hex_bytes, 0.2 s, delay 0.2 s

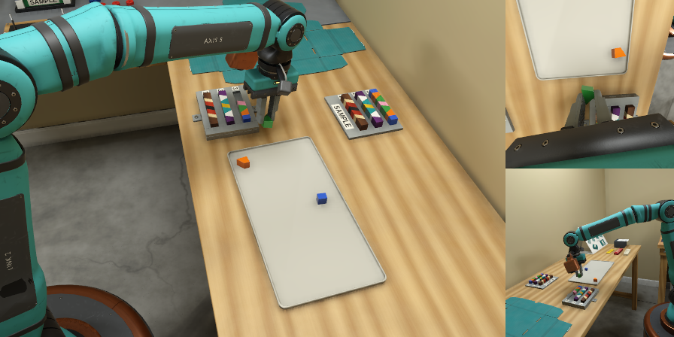R 28 681 810, -11 99 -6, -89 -13 -44, 18. Camera 758, 0 73 69, 100 0 0

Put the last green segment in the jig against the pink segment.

5D483E8507E37DF8D1E16
